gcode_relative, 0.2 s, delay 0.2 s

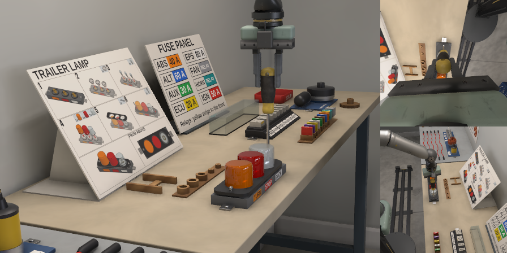R 141 -424 208, 0 0 -100, -17 98 0, 31. Camera 1404 18 425, -87 -44 -23, -44 90 -4

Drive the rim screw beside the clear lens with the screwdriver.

G91 G1 X0.0 Y-0.1 Z-1.2 A0.0 B0.0 C11.9 S22.7
